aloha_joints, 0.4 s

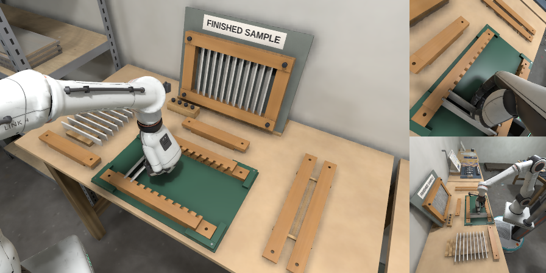R joints -27 9 114 -20 68 75, 472 258 38, -25 53 -81, 34 -74 -58, 8, tips 21 52 177, 34 81 178, 8 81 178, -14 58 92, -31 56 83. Torso joints 403. Base. Camera 283 -320 736, 40 58 -71, 82 -57 0
[-0.475, 0.157, 1.981, -0.354, 1.181, 1.304, 0.06, 0.021, 0.052, 0.177, 0.034, 0.081, 0.178, 0.008, 0.081, 0.178, -0.014, 0.058, 0.092, -0.031, 0.056, 0.083, 0.403, 0.000, 0.000, 0.000]

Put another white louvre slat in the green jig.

[-0.479, 0.142, 1.931, -0.404, 1.247, 1.247, 0.05, 0.021, 0.052, 0.177, 0.034, 0.081, 0.178, 0.008, 0.081, 0.177, -0.014, 0.057, 0.094, -0.030, 0.055, 0.085, 0.403, 0.000, 0.000, 0.001]
